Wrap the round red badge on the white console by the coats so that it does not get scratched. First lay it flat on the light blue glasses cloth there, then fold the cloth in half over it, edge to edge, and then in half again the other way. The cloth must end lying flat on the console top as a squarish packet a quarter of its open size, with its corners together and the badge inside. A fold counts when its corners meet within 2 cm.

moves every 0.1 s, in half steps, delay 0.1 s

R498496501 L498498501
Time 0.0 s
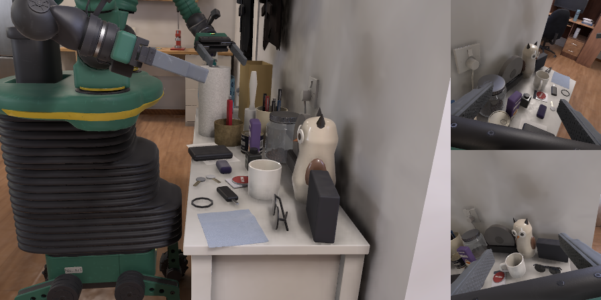C518 R483524428588534534537496407110e425444459 L500530558543544421412500452110e424440595

B499497500
B496491500
B492482500
B487473500
B483464500
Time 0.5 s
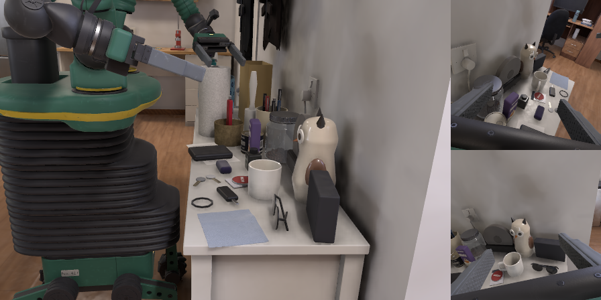C518 R482523423588534533537496407110e423444455 L498531554543543421412500452110e423440590

B481457501
L498496494 B478451501
B475447500
B473443500
B473441501
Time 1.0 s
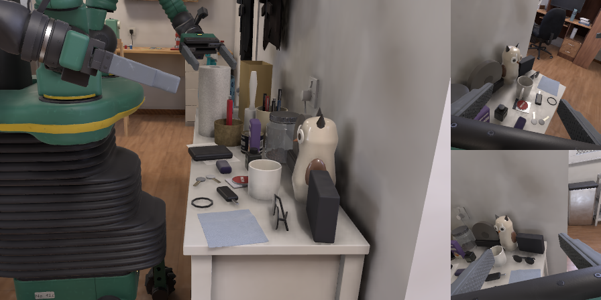C518 R473523395588534534537496407110e416445429 L489530525543544421412500452110e414440565

B472439501
B472440500
B473442500
B475445501
B477449501
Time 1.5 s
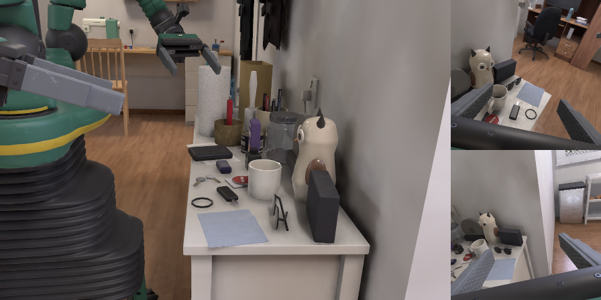C518 R463524360588534534537497407110e405444395 L479530490544544421413500452110e404440530

B479455500
B482462500
B486470500
B490478500
B494487500
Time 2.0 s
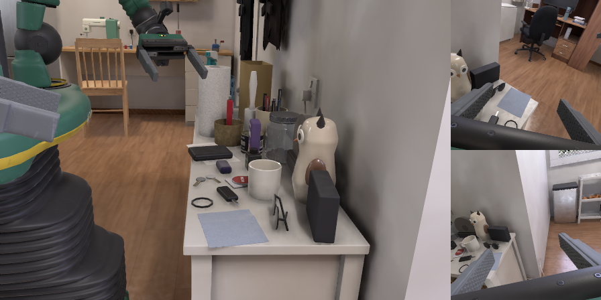C518 R456524337588533534537497407110e398444371 L472530468544544422413501451110e396440506

hold
hold
R508504521497494502496 L506506508501498502500 B500500500
R516518536494488505489 L512512506504496502496
R526534550490482507500 L516520506506494505500
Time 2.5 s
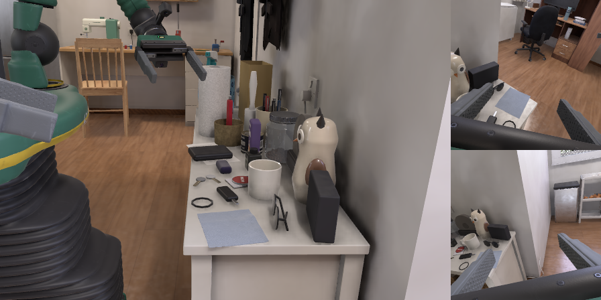C518 R456524338586535536540495408101e397444368 L472532467544545422413500450110e395440502

R532542565487478509491 L520524508507494507496
R537544579485474511500 L527532513509492509500
R539546585484472512491 L530538518511490509496
R539550585484472512500 L534542520513488511500
R536550585484472512491 L535542521513488511496
